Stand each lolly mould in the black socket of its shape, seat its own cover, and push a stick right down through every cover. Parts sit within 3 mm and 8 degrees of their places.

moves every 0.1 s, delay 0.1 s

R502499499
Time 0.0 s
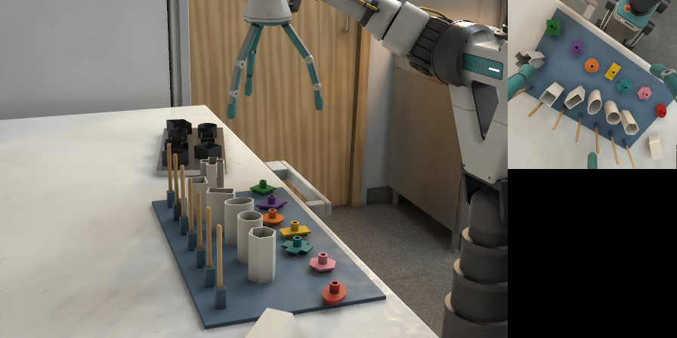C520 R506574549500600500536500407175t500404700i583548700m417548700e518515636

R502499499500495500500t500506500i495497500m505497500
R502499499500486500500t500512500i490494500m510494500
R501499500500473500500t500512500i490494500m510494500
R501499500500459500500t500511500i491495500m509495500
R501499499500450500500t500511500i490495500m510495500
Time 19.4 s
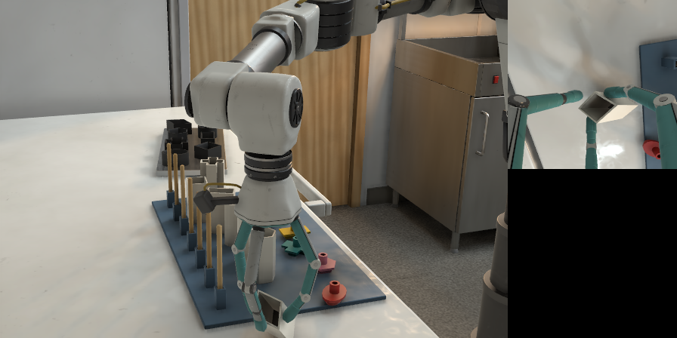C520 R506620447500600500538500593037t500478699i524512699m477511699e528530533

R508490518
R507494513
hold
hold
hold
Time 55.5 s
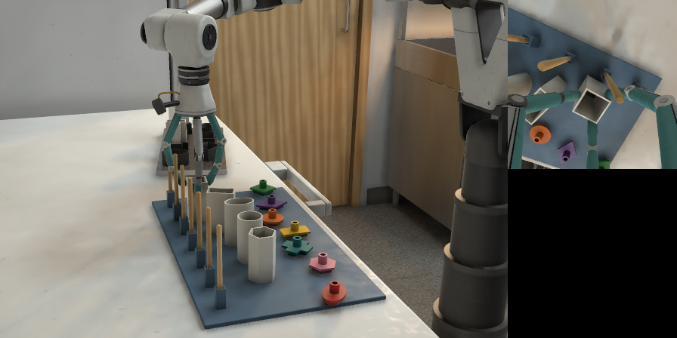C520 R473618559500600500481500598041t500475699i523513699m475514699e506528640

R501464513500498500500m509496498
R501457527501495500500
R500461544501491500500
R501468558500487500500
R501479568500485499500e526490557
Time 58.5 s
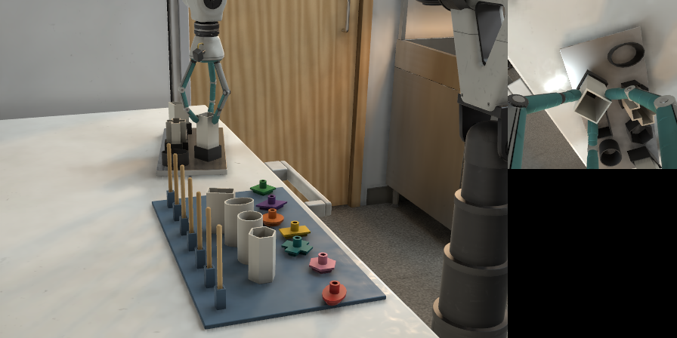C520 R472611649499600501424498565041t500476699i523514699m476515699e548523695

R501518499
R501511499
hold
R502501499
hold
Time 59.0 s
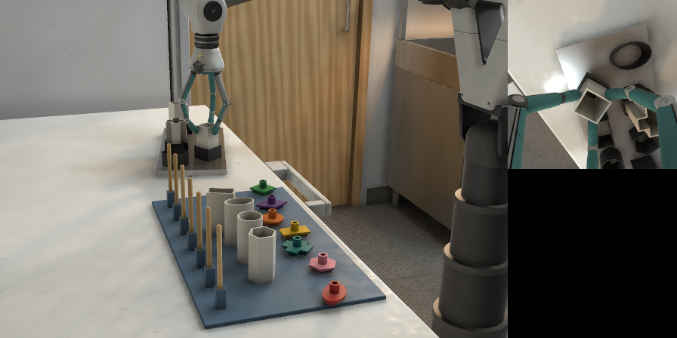C520 R472616649498600501424498565041t500476699i523514699m476515699e547523695

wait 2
R502499500t500503499i493497498m507497498
Rt500501500i497499500m502499500
Rt500499500i501500500m499500500
Rt500499500i501501500m499501500
R501499499t500498500i501501500m498501500
Rt500497500i502501500m498501500
Rt500493500i504503500m495503500
Rt500492500i505503500
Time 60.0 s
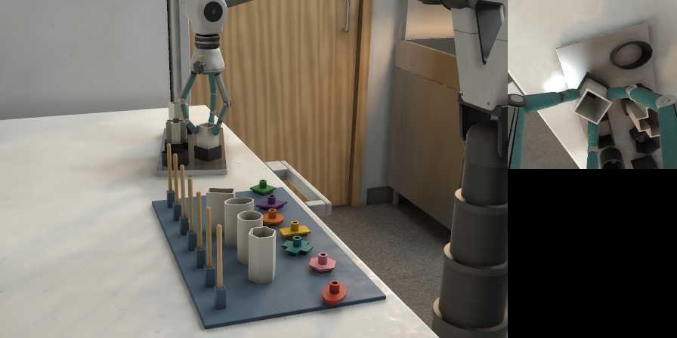C520 R472616649498600501424498565047t500472699i526516699m473516699e547523695

Rm498501500
Ri501500500
R502497499
R502488499
R502477497
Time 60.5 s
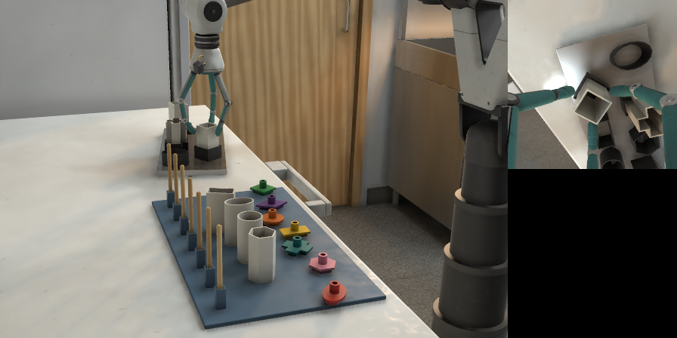C520 R472616649498600501424498565057t500465699i530518699m470518699e547523695

R503469488
R504467475500501500500
R506472456501504500500
R508480440501506500500t500502500i498499500m501499500
R509488429500508500500t500505500i496497500m503498500
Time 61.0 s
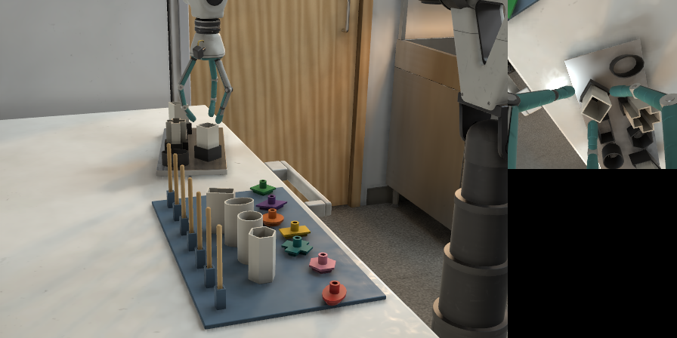C520 R473606641498600501425498566057t500465699i530518699m470518699e546522694

R509493424500509499500
R510496423499510499500t500504500i496498500m503498500e462498468
R510497422499510499500m503498500
R510497422499510500500t500504499i495497499m504497499
R510497422500510500500t500501500i500499500m501499500
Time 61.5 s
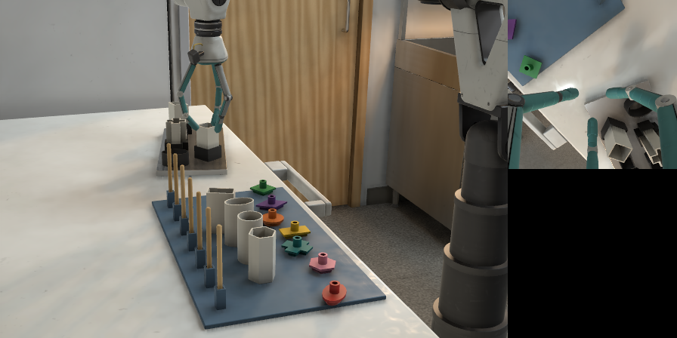C520 R476604611499600501434499575045t500471699i524514699m474515699e531521683

R510497423500511500500t500502500i497498500m502499500
R510498423499511500500t500499501i502501501m500500501
R510498423499511500500
R510498422499510500500e469500445
R510499422499510500500
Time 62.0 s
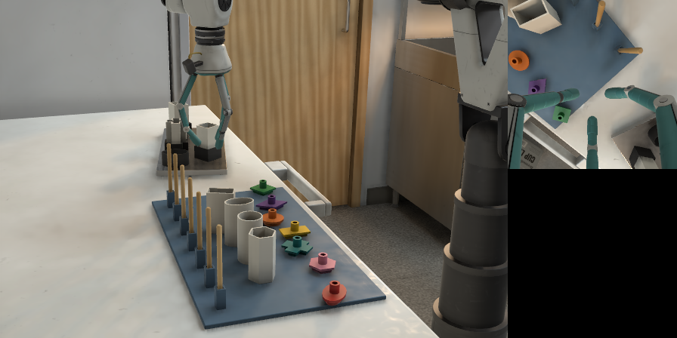C520 R479603581500600501446499584043t500472700i524514700m476514699e516522664

R510500423499510500500
R510504426499509500500
R510508431499507500500
R508513446499505501500
R505516464
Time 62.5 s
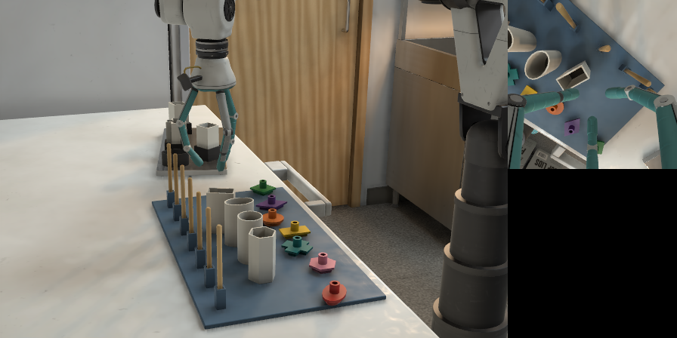C520 R482606550500600500457500590043t500472700i524514700m476514699e505523635

R503513481
hold
R502502497500500500500
hold
hold
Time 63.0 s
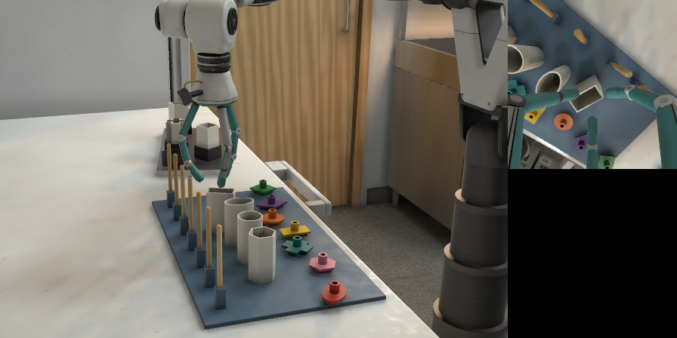C520 R483609545500600500458500591043t500472700i524514700m476514699e504525631

hold
R502507498
R502516497500499500500
R502524497
R501524498
R501518500
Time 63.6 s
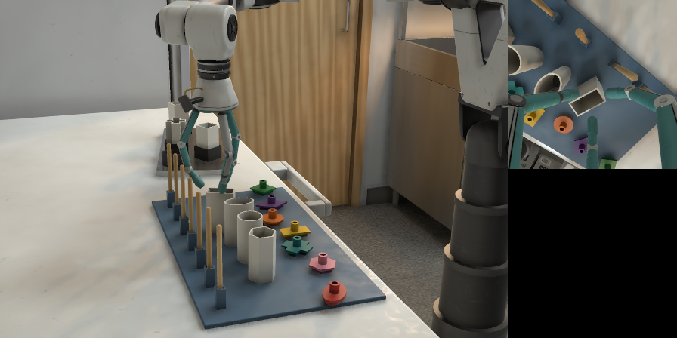C520 R483614545500600500457500590043t500472700i524514700m476514699e504528630

hold
hold
Rt500503500i497499500m502499500
Rt500506500i495497500m504498500
Ri495497500m504498500
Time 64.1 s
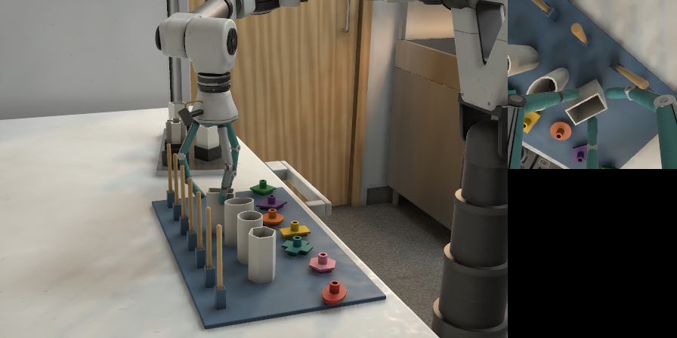C520 R483618545500600500457500590040t500474700i523513700m477513699e504529630

Rt500506500i495497500m504498500
Rt500506500i495497500m504498500
Rt500501500i499500500m504497500
Rt500503499i495497498m504497499
Rt500508497i490494496m508494497
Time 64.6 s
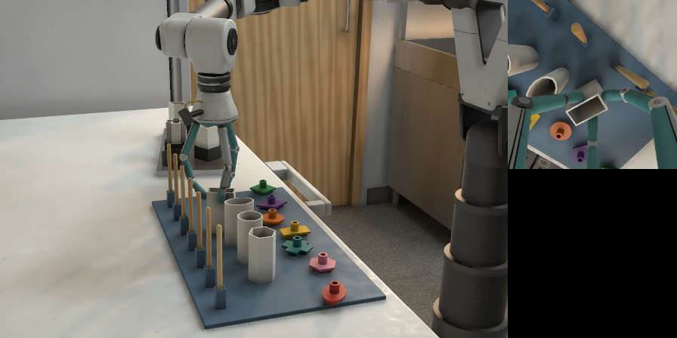C520 R483618545500600500457500590030t500479700i519511700m481511700e504529630

R502497499t500507497i491495497m507496497
R502488500t500505498i494496498m506497498
R501476502
R500463512500503500500m506496498
R498456525500506500500e505477529
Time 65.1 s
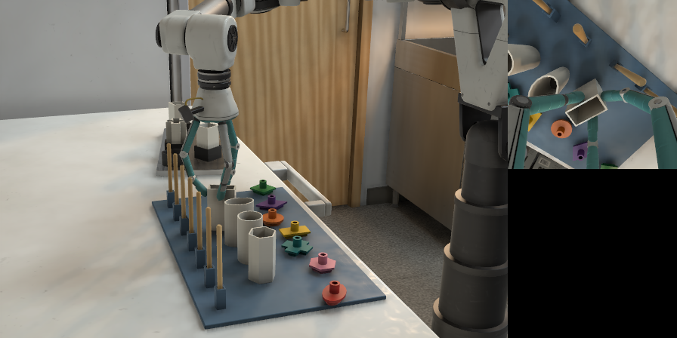C520 R483614545500600500457500590028t500480699i517510699m481511699e504527631

R497459543500511500500
R496465558500516500500
R495475568500520500500
R495482573500523500500
R494487574500524500500
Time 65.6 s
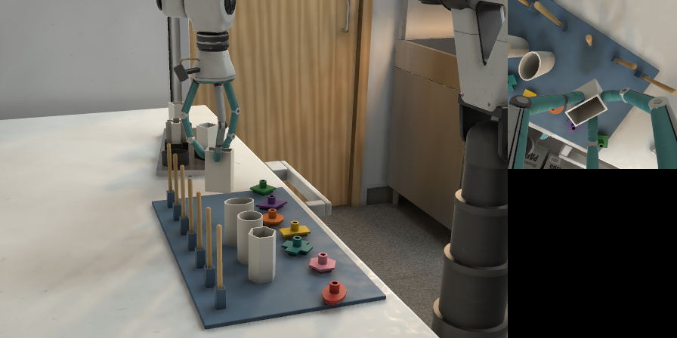C520 R481601562500600500471500596028t500480699i517510699m481511699e508521646

R494488575500525500500
R494489575501525499500
R494489575501525499500e535496552
R495490575501525499500e538496550
R495490575501525500500
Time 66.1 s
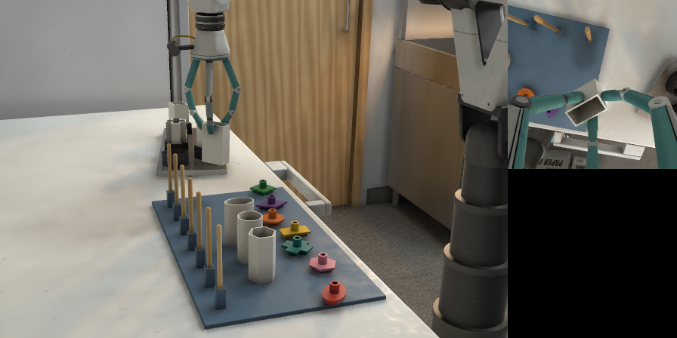C520 R478596594500600499508501600028t500480699i517510699m481511699e523519674

R495490576501526500500
R494490576501526500500
R494490576500525500500
R494490575500525500500
R495489575501525500500
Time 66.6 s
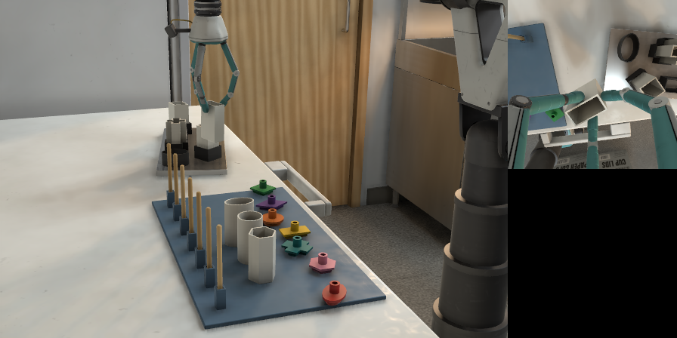C520 R475593624500600499541501591028t500480699i517510699m481511699e539520689

R494489575501525500500
R494490575501525500500
R494493575501525500500m506495498
R495500572501524500500
R495509566501521500500
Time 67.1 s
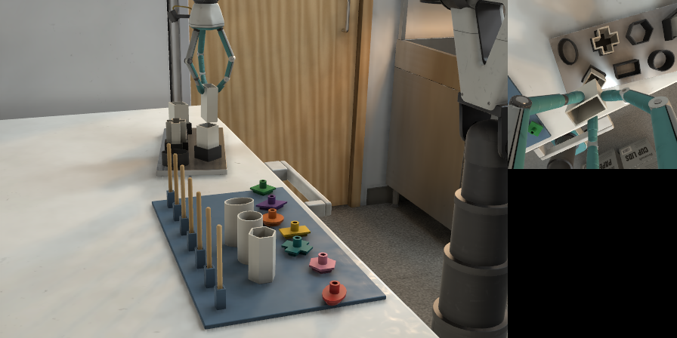C520 R472590654500600500570500572028t500480699i517510699m481511699e551520698

R496523555501517500500
R497533542501512501500
R499536526500507501500
R501532514500504501500
R501521506
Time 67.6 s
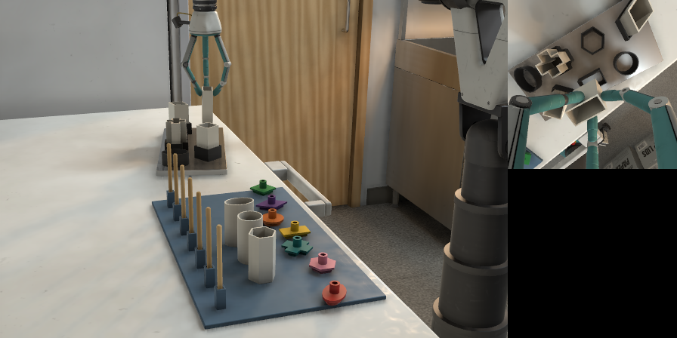C520 R470600673500600500582500557028t500480699i517510699m481511699e556521700

hold
hold
hold
hold
hold
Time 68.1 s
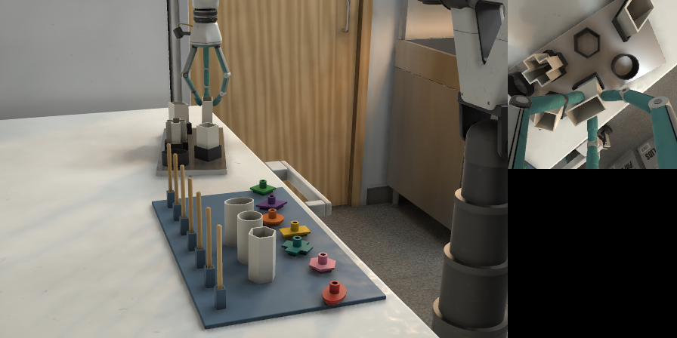C520 R470605674500600500583500556028t500480699i517510699m481511699e556522700

R501501499501500499500
R501505499501500497500
R500509498
R500513499
R501518499500500499500
R502522499
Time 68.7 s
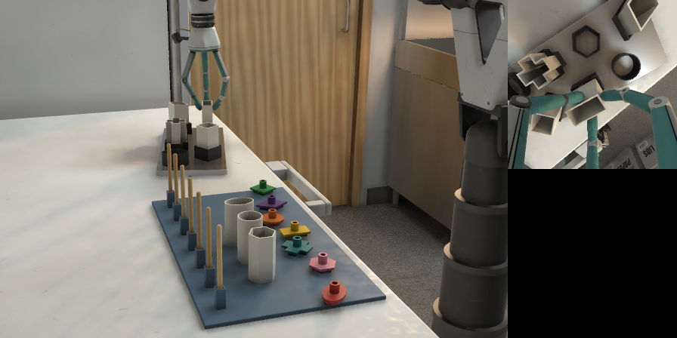C520 R470608674503600501583497556028t500480699i517510699m481511699e554522699

R502522499
R501519499
R501512499
hold
hold
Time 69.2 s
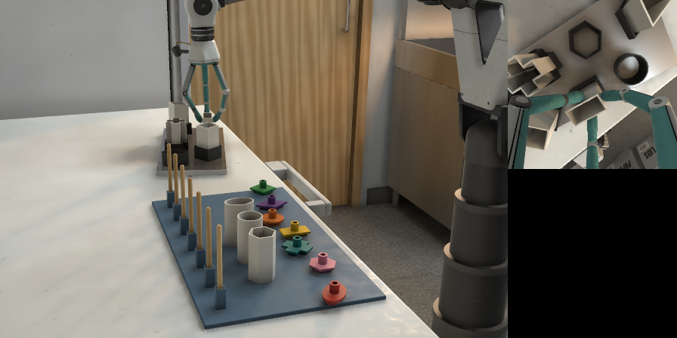C520 R470616674503600501583497556028t500480699i517510699m481511699e552523698

Rt500505499m507495497
Ri493496498m508495497
Rt500506499i492495498m509494497
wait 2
R502499499t500505499i494496498m506496498
Rt500502500i498499500m502499500
Rt500499500i501500500m499500500
Rt500499500i501501500m499500500
Rt500498500i502501500m498501500
Rt500498500i502501500m498501500
R501498499t500494500i505503500m495503500
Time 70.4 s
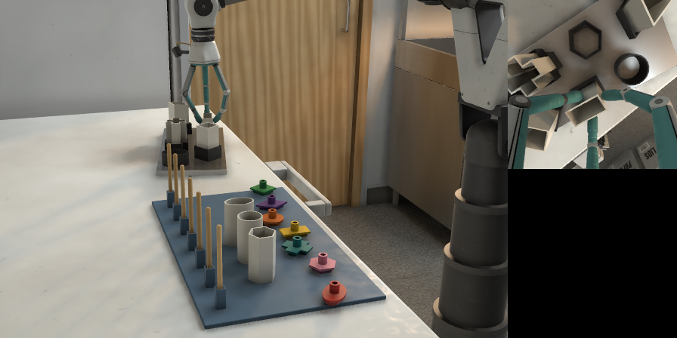C520 R470616674503600500583497556033t500478699i519511700m479512699e552523698

Rm496502500
Rt500496500m498501500
hold
R502496499
R502488499
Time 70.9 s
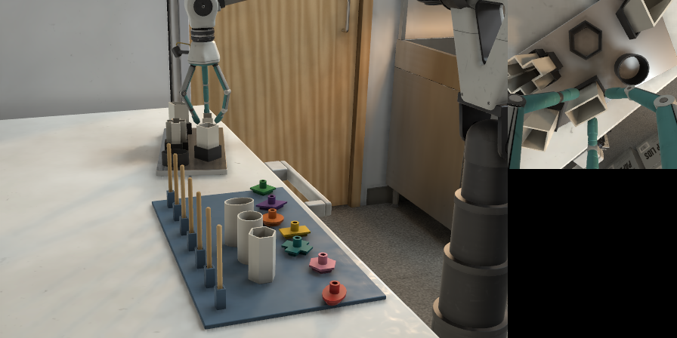C520 R470616674503600500583497556043t500472699i524514700m475514699e552523698

R501478498
R502470490
R505468478t500497500i503502500m498501500
R508473460500499500500t500495500i504503500m496502500
R511480445i504502500
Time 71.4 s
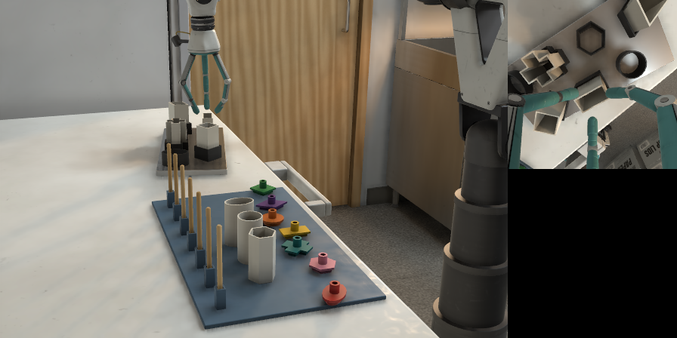C520 R471608670503600500583498556047t500470700i526515700m475515699e553522698

R513487434500498500500
R514492428500497500500
R515495427500496500500
R515497426500496500500
R514498427500496500500
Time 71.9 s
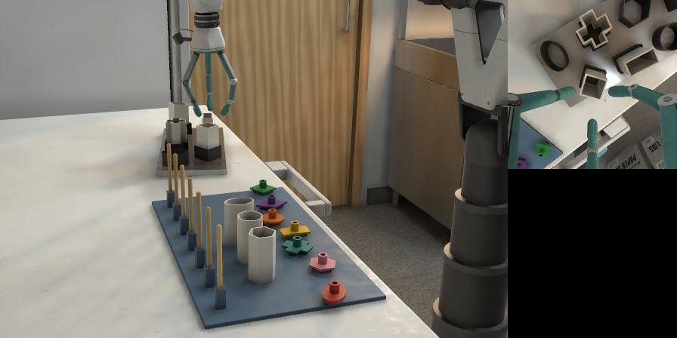C520 R475604645502600501581498559053t500467700i529516700m472516699e547523695

R514498426499496500500
R514498426499496500500e467491475
R515498426499496501500e466489471
R515497426500496501500e465489468
R515498427500497501500e465494465
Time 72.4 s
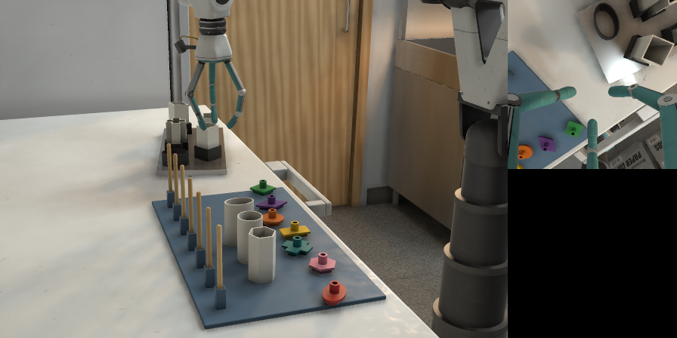C520 R480603613502600501577498564053t500467700i529516700m472516699e532521683

R515498427500496500500e464499460
R514498427499496500500e466499459
R515498427499496500500
R515498427499496501500
R515498426
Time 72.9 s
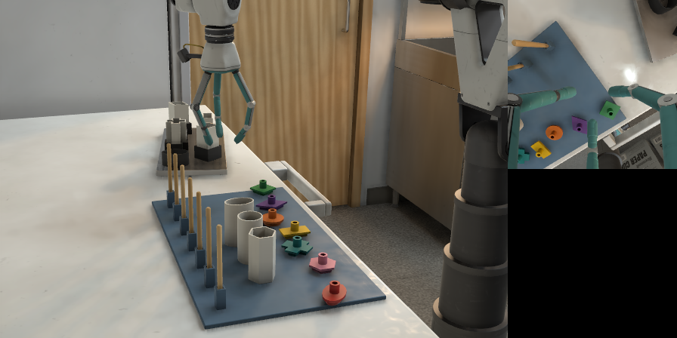C520 R485603584501600501574499567053t500467700i529516700m472516699e517520665

R515498426500496501500
R514498426
R514498427499496501500
R515499427499496501500e480501439
R515501427e483501437
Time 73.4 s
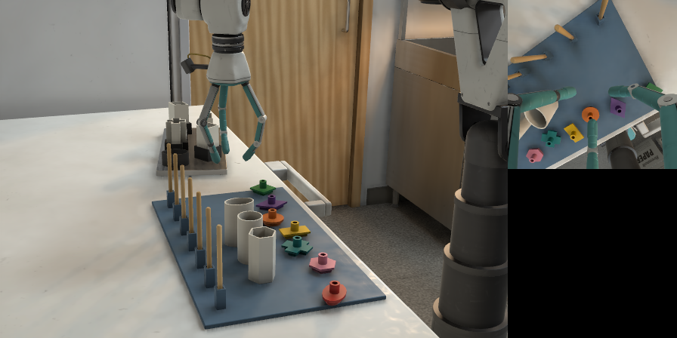C520 R490603556500600501570499571053t500467700i529516700m472516699e506521642

R514505430499497501500
R513509436
R510513451
R508515468
R505512483
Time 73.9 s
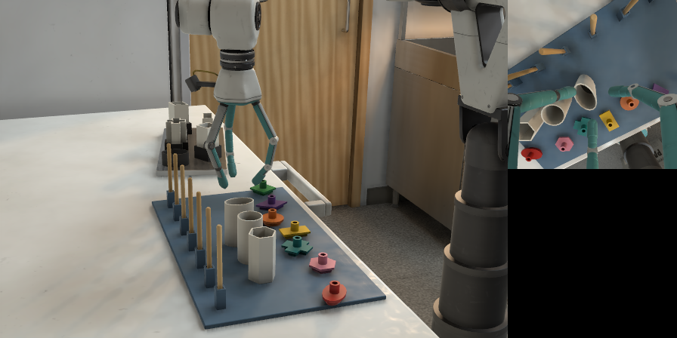C520 R494606534500600500569500573053t500467700i529516700m472516699e502522622

hold
hold
hold
hold
R501508499500499500500
R501517499
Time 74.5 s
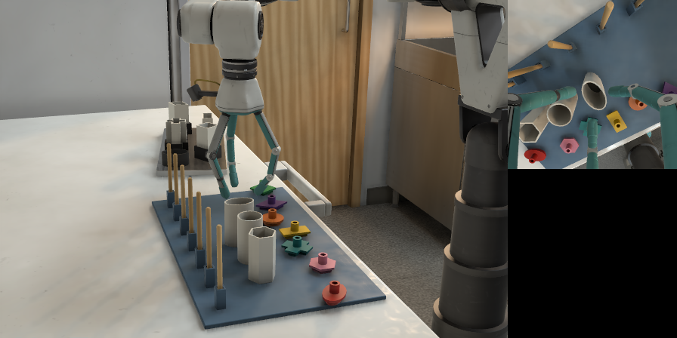C520 R494609531500600500569500573053t500467700i529516700m472516699e502524619

R501524499501499500500
R501525499
R502518500
R502510500
hold
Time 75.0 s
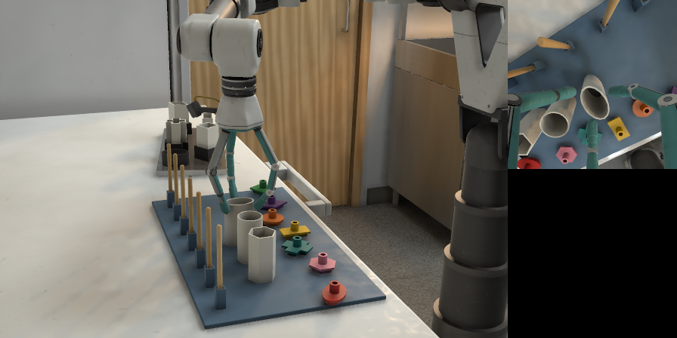C520 R494617531500600501568500573053t500467700i529516700m472516699e502528617

Rt500503500i497498500m502499500
Rt500505500i495497500m504498500
Rt500505500
Rt500505500i495497500m504498500
Rt500505500i495497500m504498500
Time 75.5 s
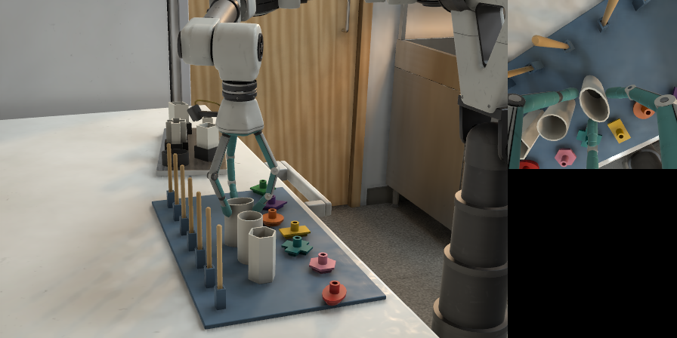C520 R494618531500600501568500573044t500472700i524514700m475515699e502529617

Rt500505500i495497500m504498500
Rt500502500i497499499m501499500
Rt500505498i492495497m506496498
R501497500t500507497i489494496m509495497
R501489500t500507498i490494497
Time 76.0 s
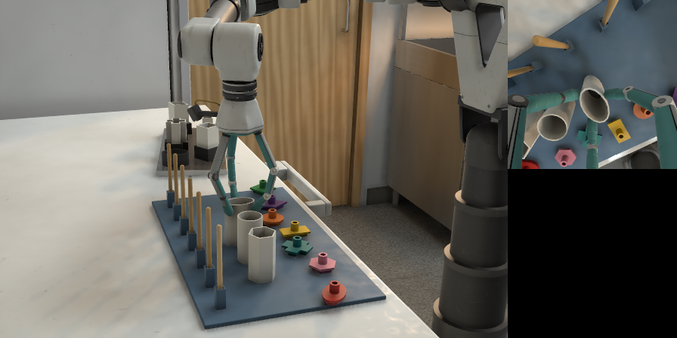C520 R494618531500600500568500573038t500475699i522513700m477513699e502529617

R500479503
R495471515i491494497m509497498
R489469531500501500500
R482472547500502500500
R478478558500503499500
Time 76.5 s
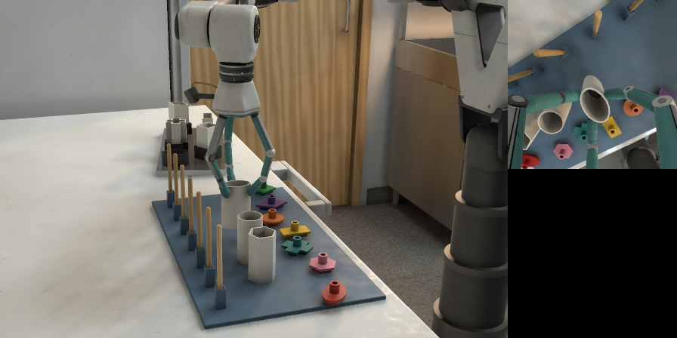C520 R491609538500600500568500573038t500476699i522513700m478513699e503524626

R476484564500504500500
R475488566500505500500
R475491567500505500500e517495555
R475492567501505500500e519493553
R474492567501505500500
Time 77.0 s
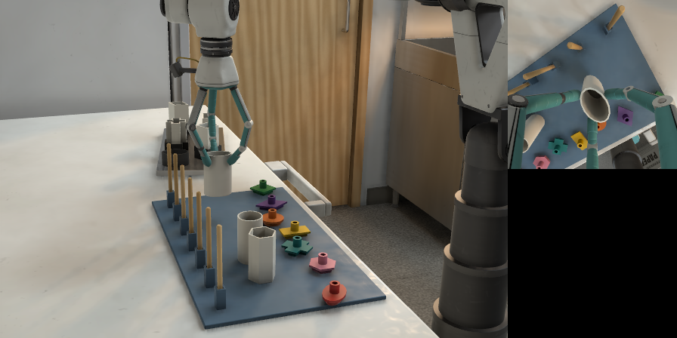C520 R481604564500600500573500569038t500476699i522513700m478513699e509522648

R474492567501505500500i491493497m509498498
R474492568501505500500
R475492568501505500500
R475491568501505500500
R475491567500505500500
